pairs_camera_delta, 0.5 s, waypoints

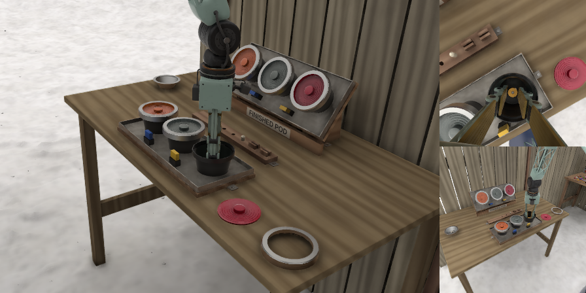R -18 30 1304, -5 89 46, -5 46 -89, 32. Base. Camera 679, 5 -89 -46

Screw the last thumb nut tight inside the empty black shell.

position x=+0 y=+0 z=+0 rotation rx=+0.0 ry=+0.1 rz=+0.1 grip=-10 | base forward=+0 left=+0 turn_left=+0.0
